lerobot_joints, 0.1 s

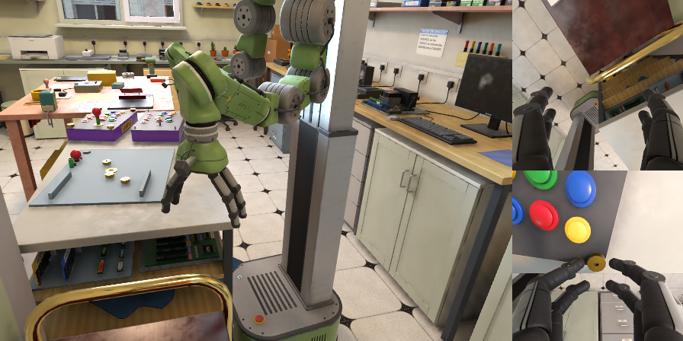R joints 61 9 38 67 97 165 134, 271 -603 73, -14 1 -99, -7 -100 0, 34, tips 19 -26 146, 18 24 146, -18 20 145, -18 -20 146. L joints 38 -12 82 45 116 152 -140, 417 461 138, 0 0 -100, 79 -62 0, 126, tips 18 74 147, 18 -74 147, -18 -74 147, -18 74 147. Torso joints 751. Base. Camera 536 1050 494, -33 -85 -41, -94 34 3
{"right_j1.pos": 61.2, "right_j2.pos": 8.7, "right_j3.pos": 37.9, "right_j4.pos": 67.4, "right_j5.pos": 97.2, "right_j6.pos": 164.9, "right_j7.pos": 134.2, "right_grip.pos": 27, "right_thumb_x.pos": 19.3, "right_thumb_y.pos": -26.0, "right_thumb_z.pos": 146.1, "right_index_x.pos": 18.4, "right_index_y.pos": 24.4, "right_index_z.pos": 146.0, "right_middle_x.pos": -18.4, "right_middle_y.pos": 19.7, "right_middle_z.pos": 145.2, "right_ring_x.pos": -18.4, "right_ring_y.pos": -20.2, "right_ring_z.pos": 145.6, "left_j1.pos": 38.3, "left_j2.pos": -12.2, "left_j3.pos": 81.6, "left_j4.pos": 45.0, "left_j5.pos": 116.4, "left_j6.pos": 152.2, "left_j7.pos": -140.0, "left_grip.pos": 100, "left_thumb_x.pos": 18.4, "left_thumb_y.pos": 74.0, "left_thumb_z.pos": 146.6, "left_index_x.pos": 18.4, "left_index_y.pos": -74.1, "left_index_z.pos": 146.5, "left_middle_x.pos": -18.4, "left_middle_y.pos": -74.1, "left_middle_z.pos": 146.5, "left_ring_x.pos": -18.4, "left_ring_y.pos": 74.1, "left_ring_z.pos": 146.5, "t1.pos": 750.7, "forward.pos": 0.0, "left.pos": 0.0, "turn_left.pos": 0.0}

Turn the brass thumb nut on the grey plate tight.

{"right_j1.pos": 61.0, "right_j2.pos": 7.7, "right_j3.pos": 39.4, "right_j4.pos": 67.6, "right_j5.pos": 100.0, "right_j6.pos": 161.0, "right_j7.pos": 124.9, "right_grip.pos": 27, "right_thumb_x.pos": 19.6, "right_thumb_y.pos": -25.9, "right_thumb_z.pos": 145.9, "right_index_x.pos": 18.4, "right_index_y.pos": 25.0, "right_index_z.pos": 146.9, "right_middle_x.pos": -18.4, "right_middle_y.pos": 24.5, "right_middle_z.pos": 146.6, "right_ring_x.pos": -18.4, "right_ring_y.pos": -23.7, "right_ring_z.pos": 146.3, "left_j1.pos": 38.3, "left_j2.pos": -12.3, "left_j3.pos": 81.7, "left_j4.pos": 45.0, "left_j5.pos": 116.4, "left_j6.pos": 152.2, "left_j7.pos": -140.1, "left_grip.pos": 100, "left_thumb_x.pos": 18.4, "left_thumb_y.pos": 74.0, "left_thumb_z.pos": 146.6, "left_index_x.pos": 18.4, "left_index_y.pos": -74.1, "left_index_z.pos": 146.5, "left_middle_x.pos": -18.4, "left_middle_y.pos": -74.1, "left_middle_z.pos": 146.5, "left_ring_x.pos": -18.4, "left_ring_y.pos": 74.1, "left_ring_z.pos": 146.5, "t1.pos": 750.7, "forward.pos": 0.0, "left.pos": 0.2, "turn_left.pos": 0.0}
